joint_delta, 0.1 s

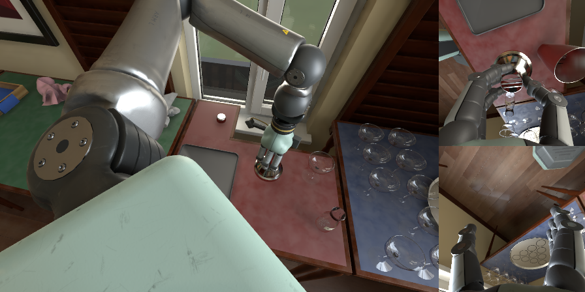R joints -11 122 -1 102 -70 28 21, 424 -541 1083, 0 0 -100, 0 100 0, 126, tips 0 -75 145, 23 74 147, 0 74 147, -23 74 147. L joints 109 48 -117 124 -73 4 1, 433 230 960, -1 -1 -100, 95 30 -1, 35, tips 0 27 144, 23 -8 146, 0 -26 146, -23 -14 146. Torso joints 767. Base. Head 52 53. Camera 100 57 1485, 37 47 -80, 79 -62 0

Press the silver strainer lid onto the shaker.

L561484467404497571415485t500476491i500511495m500512496r500512495 B500500500
